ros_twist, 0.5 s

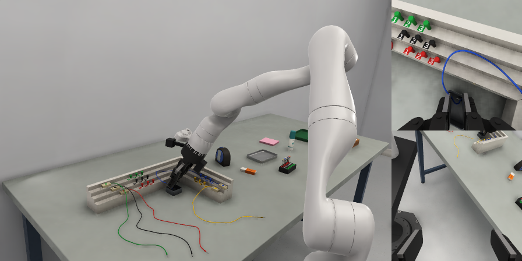R 348 -58 203, 19 65 -74, 96 3 27, 85. L 556 582 42, 15 45 -88, 88 -47 -10, 15. Camera -366 661 511, 94 -14 -30, -13 -99 7

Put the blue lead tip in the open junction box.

right_twist: {linear: {x: 0.000, y: 0.000, z: 0.000}, angular: {x: 0.00, y: 0.00, z: 0.00}}
right_gripper: {position: 0.085}
left_twist: {linear: {x: -0.020, y: -0.011, z: 0.030}, angular: {x: 0.00, y: 0.00, z: 0.00}}
left_gripper: {position: 0.043}
